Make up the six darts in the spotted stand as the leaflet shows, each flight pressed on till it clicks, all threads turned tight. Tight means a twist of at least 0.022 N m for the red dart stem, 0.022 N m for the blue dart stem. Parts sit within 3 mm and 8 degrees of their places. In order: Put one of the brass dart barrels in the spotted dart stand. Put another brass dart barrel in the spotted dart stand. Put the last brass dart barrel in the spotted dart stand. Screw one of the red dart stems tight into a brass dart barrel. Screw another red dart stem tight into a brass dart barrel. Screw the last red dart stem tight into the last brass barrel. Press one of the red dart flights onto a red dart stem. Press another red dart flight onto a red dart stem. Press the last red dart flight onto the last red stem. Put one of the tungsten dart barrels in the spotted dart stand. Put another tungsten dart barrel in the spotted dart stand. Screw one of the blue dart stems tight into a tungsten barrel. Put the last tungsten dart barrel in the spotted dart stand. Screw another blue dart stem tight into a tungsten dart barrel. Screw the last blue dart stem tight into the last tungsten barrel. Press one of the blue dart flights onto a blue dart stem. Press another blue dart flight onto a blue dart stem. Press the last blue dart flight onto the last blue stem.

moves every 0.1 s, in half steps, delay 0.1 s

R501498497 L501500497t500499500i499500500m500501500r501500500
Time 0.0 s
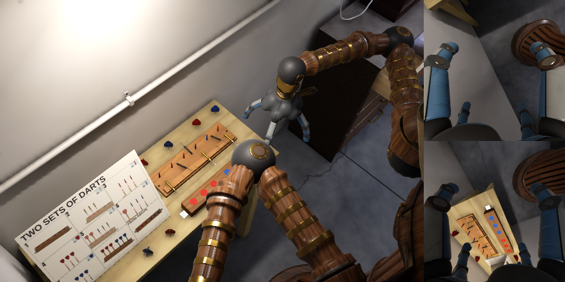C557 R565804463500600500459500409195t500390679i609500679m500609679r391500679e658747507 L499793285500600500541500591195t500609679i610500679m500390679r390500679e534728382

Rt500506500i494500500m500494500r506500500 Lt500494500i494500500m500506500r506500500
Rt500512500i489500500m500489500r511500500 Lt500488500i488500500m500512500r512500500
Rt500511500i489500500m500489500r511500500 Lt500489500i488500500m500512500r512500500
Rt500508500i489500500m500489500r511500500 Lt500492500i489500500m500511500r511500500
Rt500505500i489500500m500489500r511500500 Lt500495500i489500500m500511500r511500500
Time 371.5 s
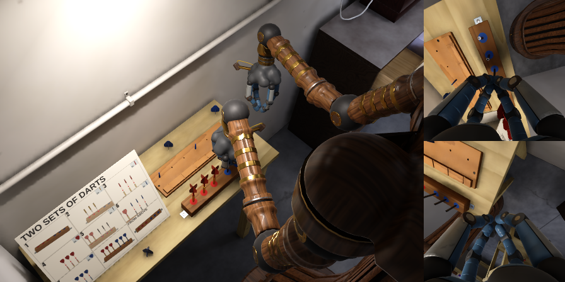C557 R558830504500592461592515535014t500484679i516500679m500517679r484500679e611755441 L526827440500600500598500481000t500508679i510499679m500489679r491499678e550765338

L502498497500406500500t498490494
L502500497500420500500t498490494
L499506497500456500500t498490494
L499510497500498500500t498490494
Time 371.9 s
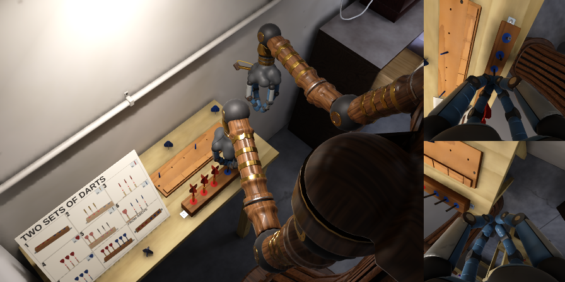C557 R558830504500592461592515535014t500484679i516500679m500517679r484500679e611755441 L526827440500600500591500542000t500508679i510499679m500489679r491499678e550765339

L499508497500546500500t498490494m501518489
L499508494500580500500t498490494i486500492
L499508494500594500500t498490494
L501506496500596500500t498490494
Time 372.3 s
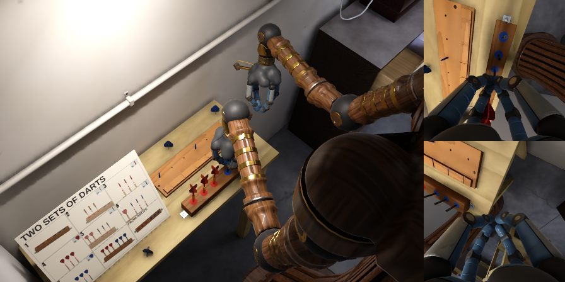C557 R558830504500592461592515535014t500484679i516500679m500517679r484500679e611755441 L526827440500600500600500505000t500508679i510499679m500489679r491499678e550765339

L501504496500584500500t498490494
L501500496498548499500t498490494
L501494496498504499500t498490494
L499494497500456500500t498491495i487500493m502517490
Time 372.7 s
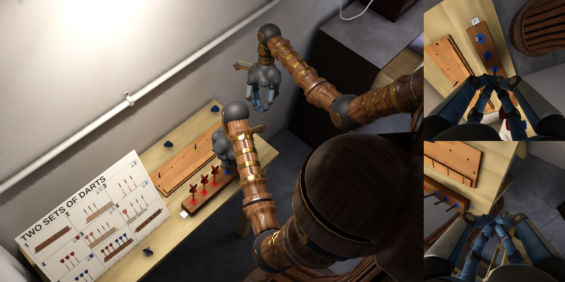C557 R558830504500592461592515535014t500484679i516500679m500517679r484500679e611755441 L526827440500600500592500460000t500508679i510499679m500489679r491499678e549765339

L499496497500422500500t498493496i491500495m502514492r509499495
L501498496500408500500t498492495i489499494m502516490r510499494
L501498496500406500500t498490494i487499492m501518489r512499493
L499500497500418500500t498490494i486499492m501518488r513499492
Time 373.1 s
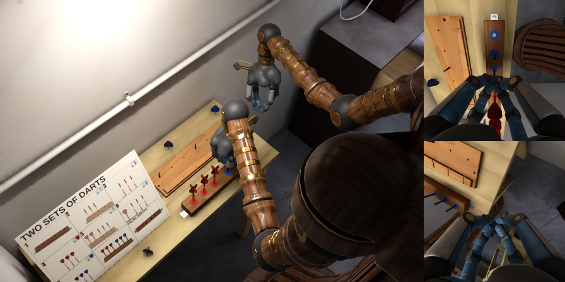C557 R558830504500592461592515535014t500484679i516500679m500517679r484500679e611755441 L526827440500600500599500517000t500508679i510499680m500489679r491499678e550765339

L501506498502456501500t498490494m501518489
L499510497502500501500t498490494
L501508496500546500500t498490494
L501508496500580500500t498490494
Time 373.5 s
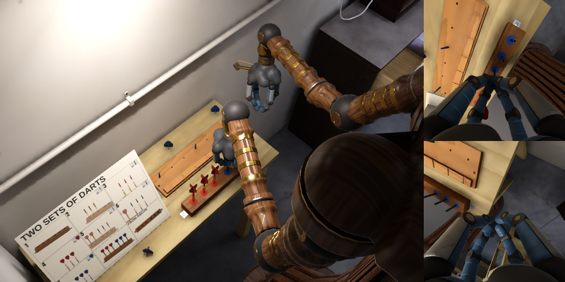C557 R558830504500592461592515535014t500484679i516500679m500517679r484500679e611755441 L526827441500600500593500537000t500508679i510499679m500490679r491499678e550765339

L501506496500594500500t498490494
L499506494498596499500t498490494
L499506494498584499500t498490494
L501498496500548500500t498490494
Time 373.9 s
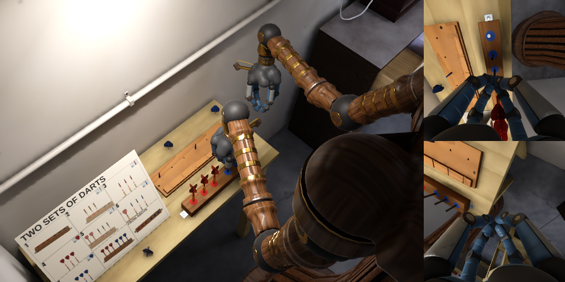C557 R558830504500592461592515535014t500484679i516500679m500517679r484500679e611755441 L526827441500600500596500471000t500508679i510499679m500490679r491499678e549765339

L501494496500504500500t498490494
L501494496500456500500t498490494m501517489r511500493
L499496497500420500500t498493496i490500495m501514492r509500495
L501498496500408500500t498492495i489500494m501515491r510500494
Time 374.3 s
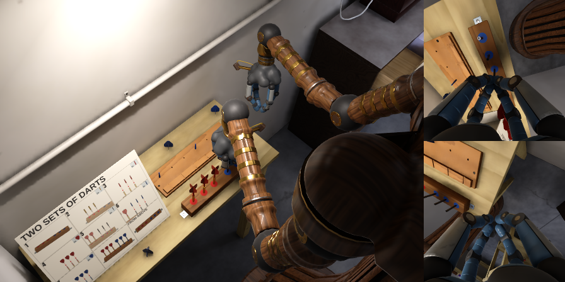C557 R558830504500592461592515535014t500484679i516500679m500517679r484500679e611755441 L526827440500600500598500481000t500508679i510499679m500489679r491500678e549765339

L501498496500408500500t498490494i487499492m501517489r512499493
L499500497500420500500t498489494i486499492m501518489
L499506497500454500500t498489494r513499492
L501510498500498500500t498489494
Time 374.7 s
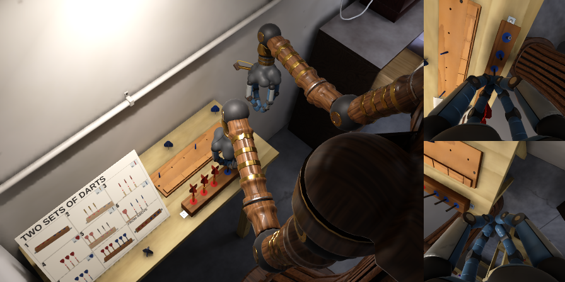C557 R558830504500592461592515535014t500484679i516500679m500517679r484500679e611755441 L526827440500600500591500542000t500508679i510499679m500490679r491500678e550765339

L501508496500546500500t498490494
L501508496500580500500t498490494
L501506496500594500500t498490494
L499506494500596500500t498490494r512500493
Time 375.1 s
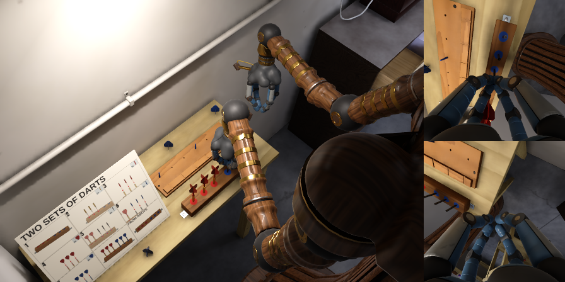C557 R558830504500592461592515535014t500484679i516500679m500517679r484500679e611755441 L526827441500600500600500496000t500508679i510499679m500490679r491500678e549765339

L499504494500584500500t498490494
L499498494500548500500t498490494
L501494496500504500500t498490494
L502494497500456500500t498490494m502517489
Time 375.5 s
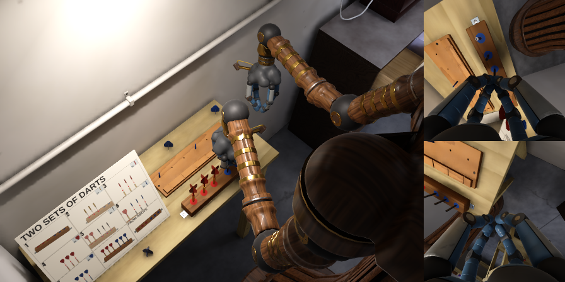C557 R558830504500592461592515535014t500484679i516500679m500517679r484500679e611755441 L526827440500600500592500460000t500508679i510499679m500490679r491500678e549765338

L501496498500422500500t498492496i490500495m502514492r509499495
L499498497500408500500t498491495i489500494m502515491r510499494
L499498497500406500500t498490494i487500492m501517489r512499493
L501500496500420500500t498489494i485499492m501518489
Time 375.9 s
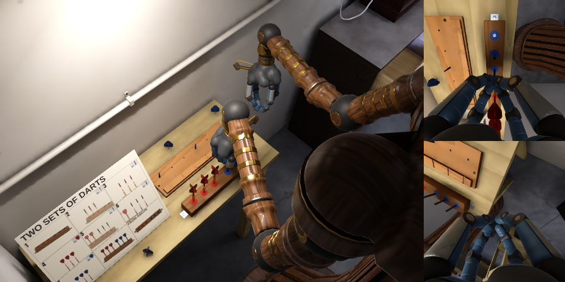C557 R558830504500592461592515535014t500484679i516500679m500517679r484500679e611755441 L526827440500600500599500517000t500508679i510499680m500490679r491499678e549765339

L501506496500456500500t498489494i486499492
L499510497501498498500t498489494
L499508497500546500500t498489493m501517489
L499508494500580500500t498489494
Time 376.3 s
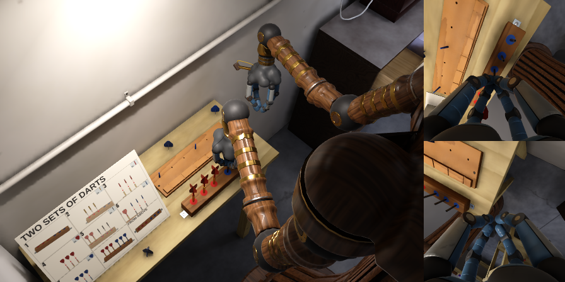C557 R558830504500592461592515535014t500484679i516500679m500517679r484500679e611755441 L526827441500600500593500537000t500508679i509499679m500490679r491499678e549765339

L499506494500594500500t498490494
L501506496500596500500t498490494e504500505
L499508497500584500500t498489494r513500493
L501506496500548500500t498489494
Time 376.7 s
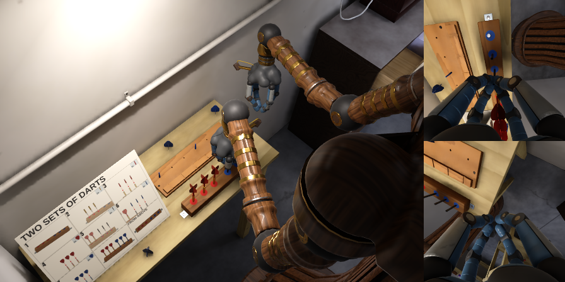C557 R558830504500592461592515535014t500484679i516500679m500517679r484500679e611755441 L527827441500600500593500464000t500508679i509499679m500490678r491499678e550765339

L499506494t498489494
Lt498489493
Lt498489493
L501506496t498489493
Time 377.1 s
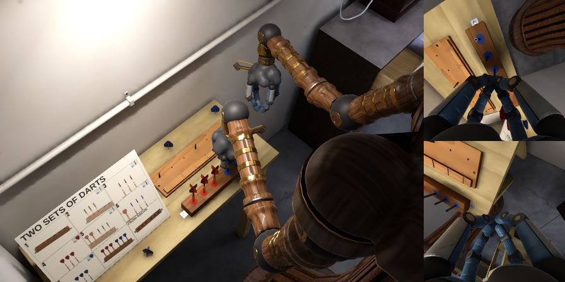C557 R558830504500592461592515535014t500484679i516500679m500517679r484500679e611755441 L526827441500600500591500459000t500508679i509499679m500490678r491500678e550765339

L501498496t498489493m501517490
L501494496500490500500t498489494i486500492
L501494496500454500500t498490494i487500492m502516490r512500492
L501496496500422500500t498492495i491500494m502513492r509500494
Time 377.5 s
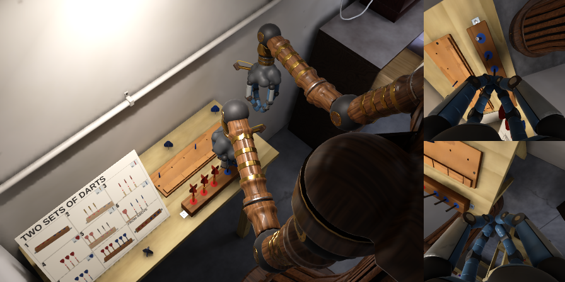C557 R558830504500592461592515535014t500484679i516500679m500517679r484500679e611755441 L526827440500600500598500482000t500508679i510499679m500489679r491500678e550765339

L499498497500410500500t498491495i489500494m502515491r511500494
L499498497500408500500t498490494i487500493m501517490r512500493
L501500498500418500500t498489493i486500492r513500492
L499506497500454500500t498489493
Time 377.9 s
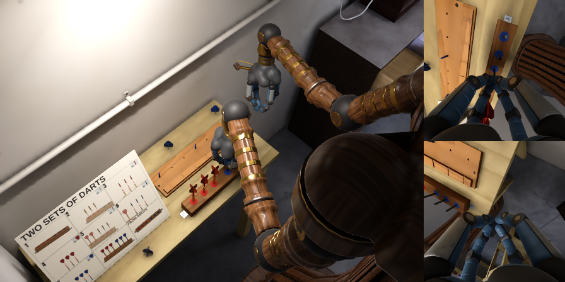C557 R558830504500592461592515535014t500484679i516500679m500517679r484500679e611755441 L526827440500600500592500539000t500508679i510499680m500490679r491500678e550765339

L499510497500498500500t498489494
L501508496500546500500t498489494
L501506496500582500500t498489494
L499506494500594500500t498489494
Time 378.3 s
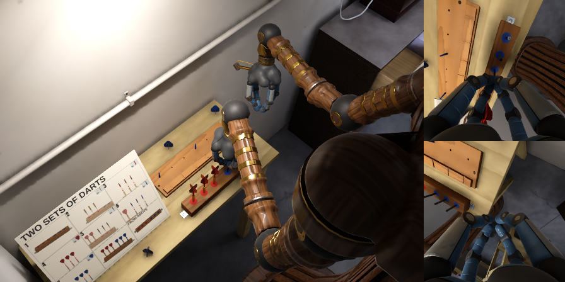C557 R558830504500592461592515535014t500484679i516500679m500517679r484500679e611755441 L526827441500600500599500514000t500508679i510499679m500490679r491500678e550765339

L501506496500596500500t498489494
L501504496500584500500t498489494
L501498496500548500500t498489493
L501494496500504500500t498489493
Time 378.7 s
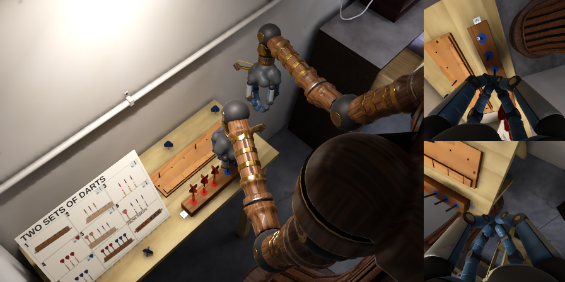C557 R558830504500592461592515535014t500484679i516500679m500517679r484500679e611755441 L527827440500600500591500459000t500508679i510499679m500489679r491500678e550765338

L499494497500456500500t498490493m501516490r512499493
L499496497500422500500t498492495i490500495m501513492r509499495
L501498496500408500500t498491495i489500494m501515491r510499494
L501498496500406500500t498490494i487499492m501516490r512500493
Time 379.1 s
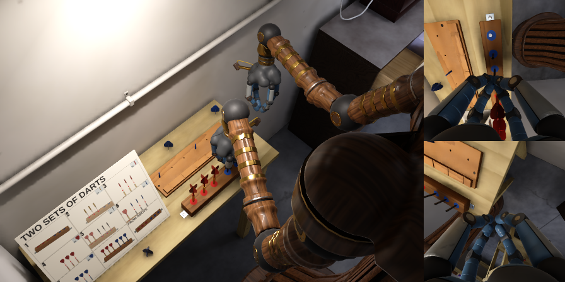C557 R558830504500592461592515535014t500484679i516500679m500517679r484500679e611755441 L526827440500600500600500508000t500508679i510499680m500489679r491500678e550765339

L499500497501418498500t498489494i485499492m501517490
L499506497501454498500t498489494
L501510496500500500500t498489494
L501508496500548500500t498489494
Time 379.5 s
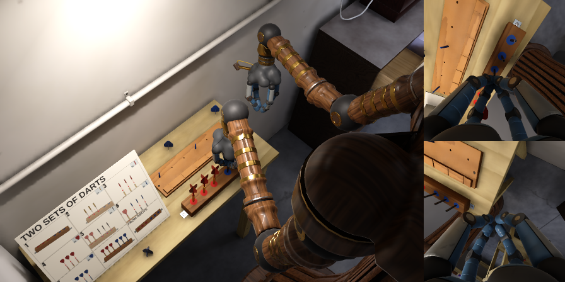C557 R558830504500592461592515535014t500484679i516500679m500517679r484500679e611755441 L526827440500600500591500542000t500508679i510499680m500489679r491500678e550765339

L501508496500580500500t498489494
L501506496500592500500t498489494
L499506497500596500500t498489494
L501506496500584500500t498489493
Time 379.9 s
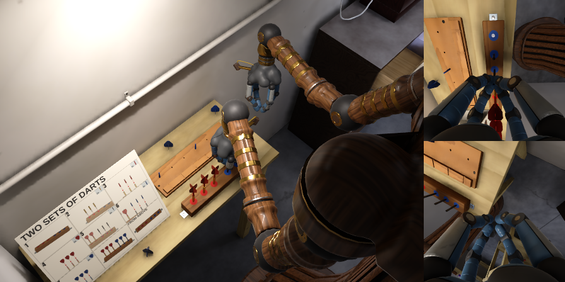C557 R558830504500592461592515535014t500484679i516500679m500517679r484500679e611755441 L526827441500600500598500479000t500508679i509499680m500489679r491500678e549765339

L499498494500548500500t498489493r513499493
L499494494500504500500t498489493
L501496496500456500500t498490494i487500492m501516490r512499493
L502496497500422500500t498492495i490500494m501513492r509499494
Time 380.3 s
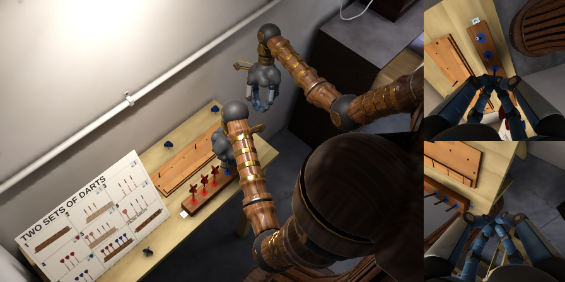C557 R558830504500592461592515535014t500484679i516500679m500517679r484500679e611755441 L526827440500600500596500474000t500507679i510499680m500489679r491499678e549765338

L501496498500408500500t498491495i488500493m501515491r511500493
L499498497500406500500t498490494i487500492m500517490r512500493
L499502497500420500500t498489493i486500491m500517489r513499492
L499506497500456500500t498489493
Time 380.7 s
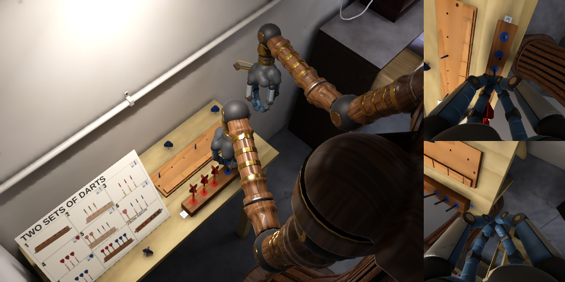C557 R558830504500592461592515535014t500484679i516500679m500517679r484500679e611755441 L526827440500600500592500539000t500508679i510499679m500489679r491500678e550765339

L499510497500498500500t498489493i486500492m501517490
L501508496500546500500t498489493
L501506496500580500500t498489494r512499493
L499506494500594500500t498490494
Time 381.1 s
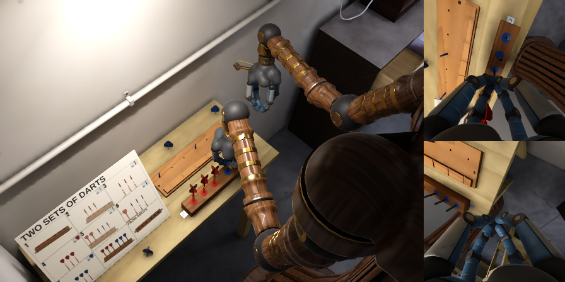C557 R558830504500592461592515535014t500484679i516500679m500517679r484500679e611755441 L526828441500600500599500514000t500508678i510499679m500489679r491499678e550765339

L501506496500596500500t498490494
L501504496500584500500t498489494
L501498496500548500500t498489494
L501494496500504500500t498489494
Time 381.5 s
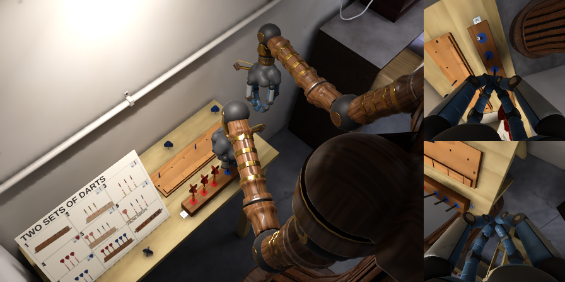C557 R558830504500592461592515535014t500484679i516500679m500517679r484500679e611755441 L526827440500600500591500460000t500508679i510499679m500489679r491499678e549765338

L499494497500456500500t498490494i487500492m501516490
L499496497500422500500t498492496i490500495m501513493r509500495
L501498496500408500500t498491494i488500493m501515491r510500494
L501498496500406500500t498490494i487500493m500517490r512499493
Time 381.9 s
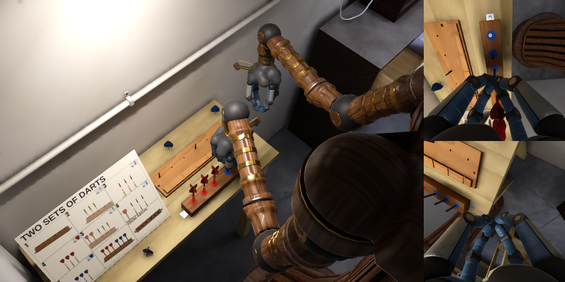C557 R558830504500592461592515535014t500484679i516500679m500517679r484500679e611755441 L526827440500600500600500508000t500508679i510499680m500489679r491500678e550765339

L499500497501418498500t498489493i485500491m500518489r513499492
L501506498501456498500t498489494
L501510496500500500500t498489494i486500492m501517490
L499506497500546500500t498490494
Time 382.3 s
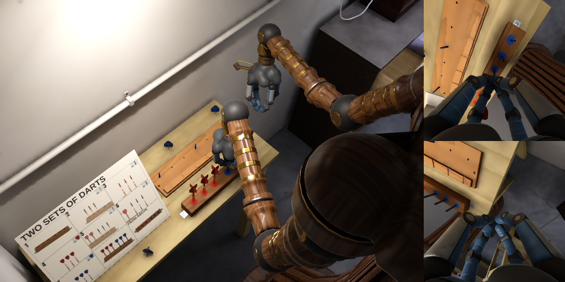C557 R558830504500592461592515535014t500484679i516500679m500517679r484500679e611755441 L526828440500600500591500542000t500507679i510499679m500489679r491499678e550765339

L501506496500580500500t498490494
L501506496500594500500t498490494
L499506494500596500500t498490494
L501504496500584500500t498490494
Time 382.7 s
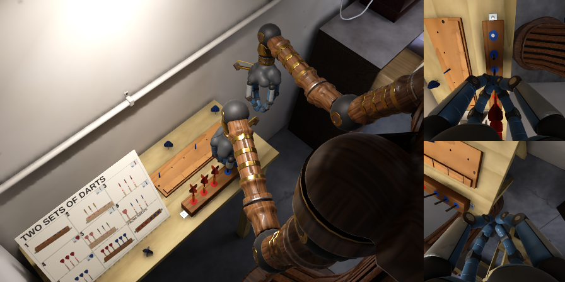C557 R558830504500592461592515535014t500484679i516500679m500517679r484500679e611755441 L526828440500600500598500478000t500507679i510499679m500489679r491499678e549765339

L501498496500548500500t498490494
L499494497500504500500t498490494r512499493
L499494497500456500500t498490494i487500492
L501496496500422500500t498492495i490500494m501514492r509499495
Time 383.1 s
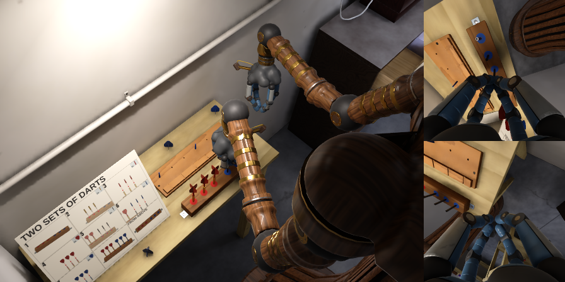C557 R558830504500592461592515535014t500484679i516500679m500517679r484500679e611755441 L526827441500600500596500473000t500507679i510499679m500489679r491499678e549765338

L501498496500408500500t498491495i488500494m501515491r510499494
L499498497500406500500t498490494i487500492m501517489r512499493
L501500498500418500500t498489494i485500492m500518489
L499506497500454500500t498489494
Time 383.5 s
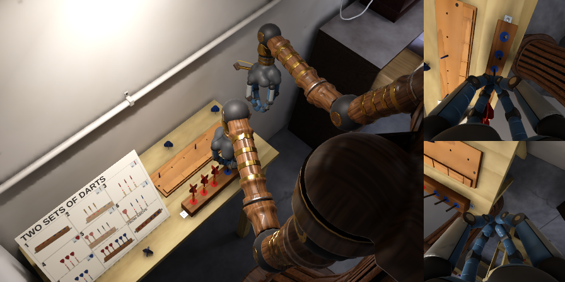C557 R558830504500592461592515535014t500484679i516500679m500517679r484500679e611755441 L526827440500600500592500539000t500508679i510499679m500489679r491499678e550765339

L499510497500500500500t498489494
L501508496500548500500t498489494m501517490
L501506496500580500500t498489494
L499506494500592500500t498489494
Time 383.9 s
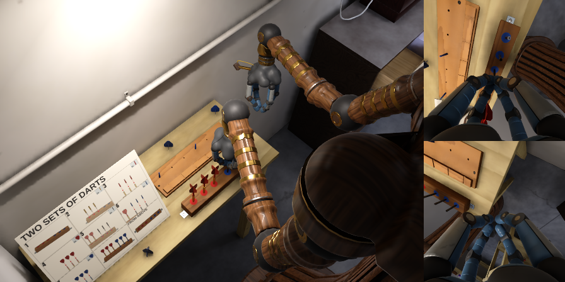C557 R558830504500592461592515535014t500484679i516500679m500517679r484500679e611755441 L526828440500600500599500514000t500507679i509499680m500489679r491499678e549765339

L501506496500596500500t498489493
L501506496500584500500t498489493
L499506494500548500500t498490493
L501506496t498490494i486500492
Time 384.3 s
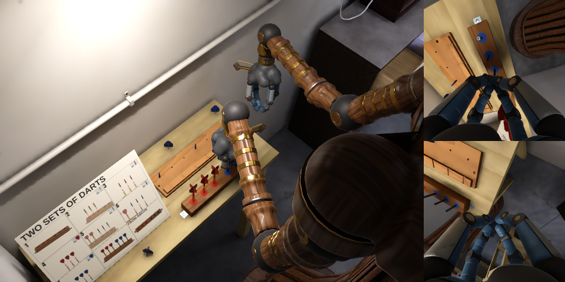C557 R558830504500592461592515535014t500484679i516500679m500517679r484500679e611755441 L526828440500600500591500459000t500507679i509499680m500489679r491499678e549765338

Lt498490494
Lt498489494
L501504496t498489494
L501498496t498489494
L501494496498490499500t498489494
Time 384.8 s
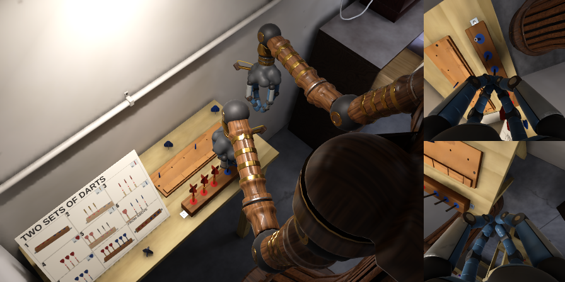C557 R558830504500592461592515535014t500484679i516500679m500517679r484500679e611755441 L526827440500600500591500459000t500507679i510499680m500489679r491499678e549765338

L501496496500454500500t498490494i487500492m501517490
L499496497500422500500t498492495i490500495m502514492r509500495e508498506
L501498496500410500500t498491494i489500493m501515491r510500494
L502498497500408500500t498490494i487500492m501517489r512499493
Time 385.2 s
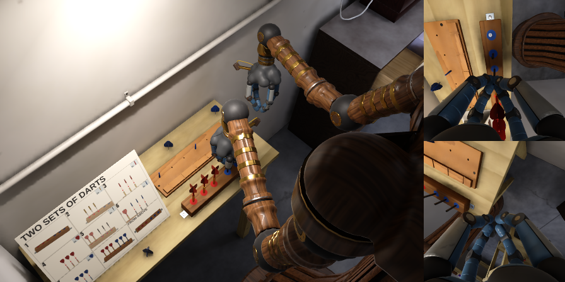C557 R558830504500592461592515535014t500484679i516500679m500517679r484500679e611755441 L526827440500600500600500508000t500508679i510499680m500489679r491500678e550765339

L499500497502418501500t498489494i486500492m501518489
L499506497502454501500t498489494
L499510497500498500500t498489493r513499492
L499508497500546500500t498489494
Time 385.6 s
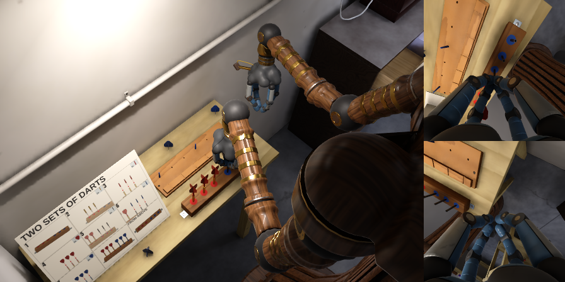C557 R558830504500592461592515535014t500484679i516500679m500517679r484500679e611755441 L526828441500600500591500542000t500507679i510499679m500489679r491499678e550765339

L501508496500582500500t498489494
L499506494500594500500t498490494r512499493
L499506494500596500500t498489494
L501506496498584499500t498489494
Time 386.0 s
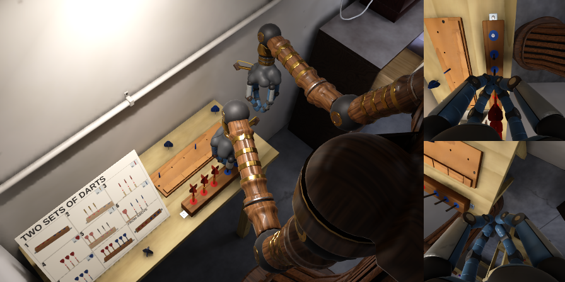C557 R558830504500592461592515535014t500484679i516500679m500517679r484500679e611755441 L526828440500600501596500471000t500507679i510499679m500489679r491499678e550765338

L501500496498548499500t498489494
L501494496500504500500t498489493
L499494497500456500500t498489493i486499492
L499496497500422500500t498491494i488499493m501516491r511500494
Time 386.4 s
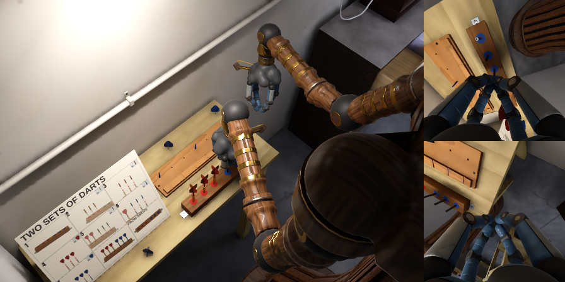C557 R558830504500592461592515535014t500484679i516500679m500517679r484500679e611755441 L526827440500600500596500473000t500507679i510499680m500489679r491499678e550765339

L501498496500408500500t498490494i486500492m501517490r512500493
L501498496500406500500t498489493m501518489
L499500497500420500500t498489494
L501506498500456500500t498489494
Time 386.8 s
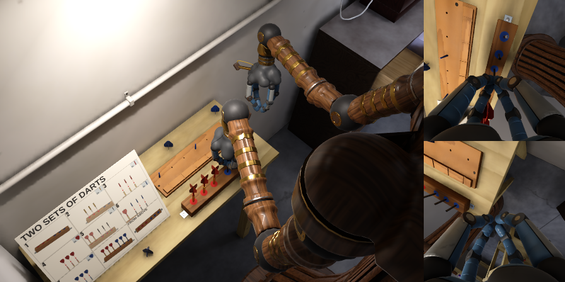C557 R558830504500592461592515535014t500484679i516500679m500517679r484500679e611755441 L526827440500600500592500539000t500507679i510499680m500489679r491499678e550765339

L499510497502498501500t498490494
L499508497502546501500t498489493
L501508496500580500500t498489494r512499493
L499506494500594500500t498490494
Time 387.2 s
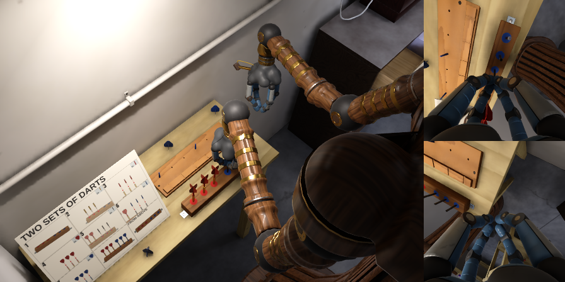C557 R558830504500592461592515535014t500484679i516500679m500517679r484500679e611755441 L527828441500600500599500514000t500507679i510499679m500489679r491499678e550765339

L499506494500596500500t498490494
L501506496498584499500t498489493
L501498496498548499500t498490494
L499494494500504500500t498490494
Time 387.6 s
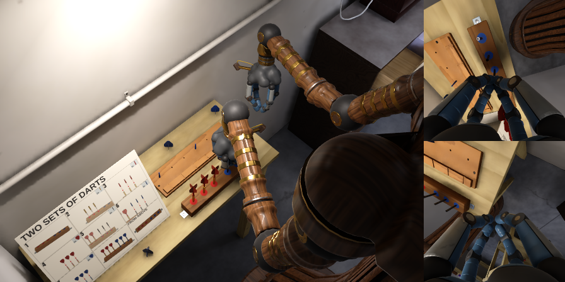C557 R558830504500592461592515535014t500484679i516500679m500517679r484500679e611755441 L526827440500600500591500459000t500507679i510499679m500489679r491499678e549765339

L499494497500456500500t498490494i487500492m501517489r511499493
L501496498500422500500t498492496i490500495m502514492r509499495
L501498496500408500500t498491495i489500494m501515491r510499494
L501498496500406500500t498490494i487500492m501518489r511499493
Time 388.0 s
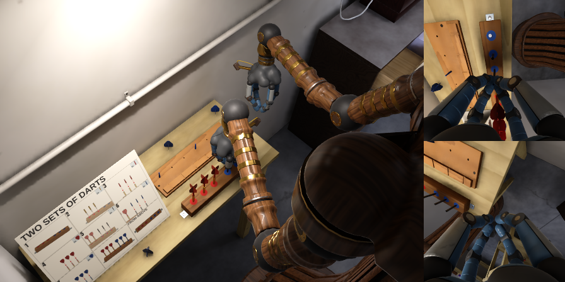C557 R558830504500592461592515535014t500484679i516500679m500517679r484500679e611755441 L526827440500600500600500508000t500508679i510499680m500489679r491499678e550765339

L499500497500418500500t498489493i485499491r512499492
L499506497500454500500t498489494r512499493
L499510497502498501500t498490494i486500492
L501508496502548501500t498490494
